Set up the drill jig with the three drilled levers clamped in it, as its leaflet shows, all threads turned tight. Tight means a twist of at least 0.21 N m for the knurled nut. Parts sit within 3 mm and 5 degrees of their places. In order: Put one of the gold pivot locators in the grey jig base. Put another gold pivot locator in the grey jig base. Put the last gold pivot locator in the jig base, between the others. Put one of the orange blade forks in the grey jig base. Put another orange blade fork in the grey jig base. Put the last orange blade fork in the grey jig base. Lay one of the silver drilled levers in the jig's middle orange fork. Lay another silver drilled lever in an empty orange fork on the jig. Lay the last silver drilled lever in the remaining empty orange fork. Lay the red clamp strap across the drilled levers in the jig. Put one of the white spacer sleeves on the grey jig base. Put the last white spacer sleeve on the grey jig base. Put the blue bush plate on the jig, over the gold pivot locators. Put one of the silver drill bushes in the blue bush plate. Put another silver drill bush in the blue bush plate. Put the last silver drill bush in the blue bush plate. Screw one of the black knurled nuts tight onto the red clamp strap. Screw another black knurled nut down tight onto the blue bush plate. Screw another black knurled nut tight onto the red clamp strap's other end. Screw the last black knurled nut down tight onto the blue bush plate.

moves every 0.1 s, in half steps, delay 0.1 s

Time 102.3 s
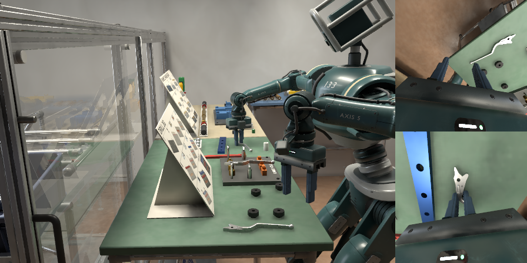C514 R546625670501600500596499527013e617553684 L556595451500600500439500579056e622548415

hold
R500494500500494500500
R500484500500480500500
R499468493500472500500
R497454483500468500500
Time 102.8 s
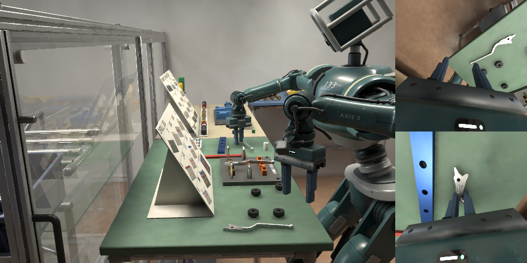C514 R546623670501600500593499536013e617553684 L556595451500600500439500579056e622548415

R498442463500468500500
R495438441500468500500
R490442418500468500500
R489450402500468500500
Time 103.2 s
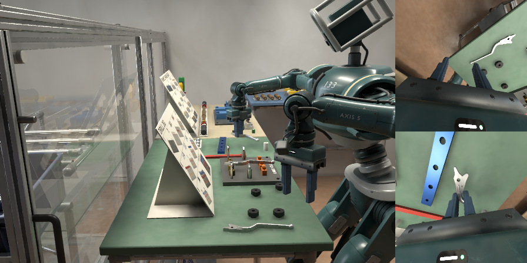C514 R545611661500600500583500556013e616552684 L556595451500600500439500579056e622548415

R491458392500468500500
R491466389500468500500e432482487 Le501500501
R489474385499470499500e425478483
R487480385497470500500e417480474
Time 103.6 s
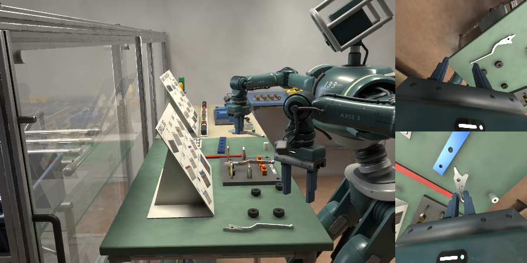C514 R542603638500600501567499574013e605550683 L556595451500600500439500579056e622548415

R489488385497468500500e412486466
R489492385499468501500e410486459
R491498384500468500500e406486449
R489502385499468499500e409488443
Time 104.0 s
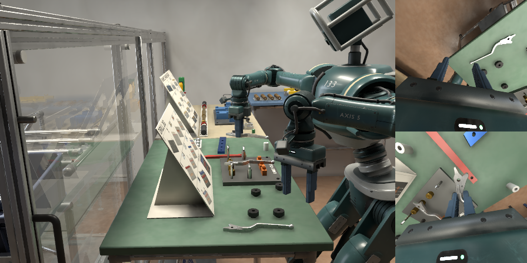C514 R540600614500600500549500587013e586546676 L556595451500600500439500579056e622548415

R489510397499468499500
R492518411499468501500
R494526431499468501500
R495530452499470501500
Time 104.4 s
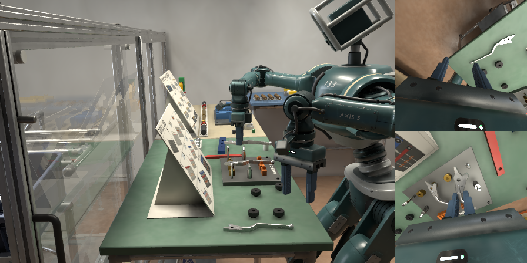C514 R538603593500600500527500596013e569545663 L556595451500600500439500579056e622548415

R496532470499474499500
R499530487500478500500
R500522497500486500500
R500512500
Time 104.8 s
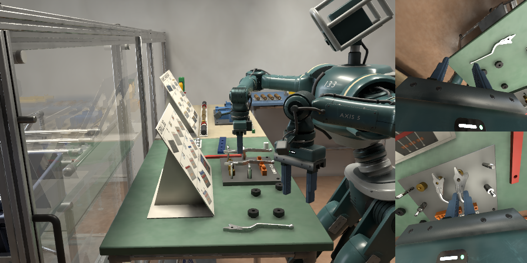C514 R537609588500600500509500600013e563548658 L556595451500600500439500579056e622548415

R500506500
hold
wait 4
R499502501
R497506503501498501500
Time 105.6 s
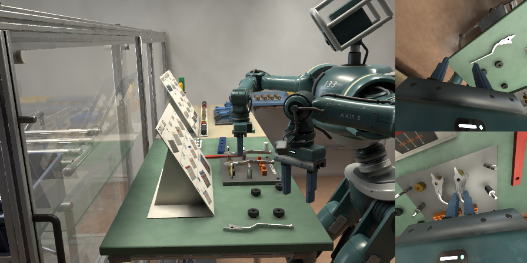C514 R537611588500600500508500600013e563549658 L556595451500600500439500579056e622548415

R500508503
R501508501
R500510500
R500510500
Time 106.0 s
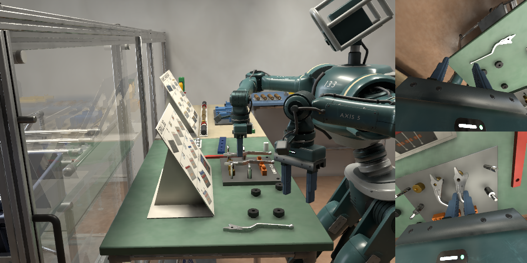C514 R537612589500600501508499600013e563549658 L556595451500600500439500579056e622548415

R500510500
R500508500
R500508500
R500508500
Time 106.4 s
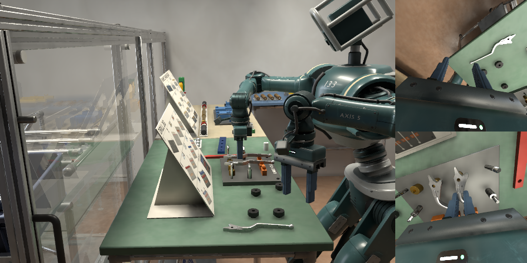C514 R537614589500600501508499600013e563550658 L556595451500600500439500579056e622548415

R500508500
R500506500
R500504500
hold
